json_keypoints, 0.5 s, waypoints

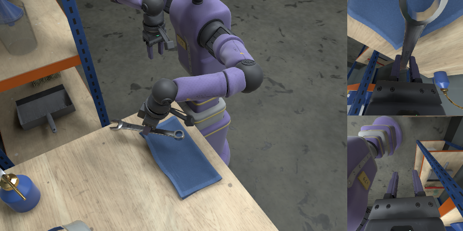R 251 48 1027, 0 0 -100, 99 11 0, 30. L 404 278 975, 22 -23 -95, 73 68 0, 19. Camera 597 753 1661, -32 -54 -78, -86 51 0
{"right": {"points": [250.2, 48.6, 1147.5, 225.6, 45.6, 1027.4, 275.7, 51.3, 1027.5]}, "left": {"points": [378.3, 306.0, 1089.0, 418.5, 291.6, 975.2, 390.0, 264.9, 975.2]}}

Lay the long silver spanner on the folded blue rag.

{"right": {"points": [250.4, 48.4, 1147.4, 225.8, 45.4, 1027.3, 275.9, 51.0, 1027.5]}, "left": {"points": [357.1, 387.1, 1084.9, 375.0, 346.5, 973.0, 355.5, 342.1, 973.3]}}
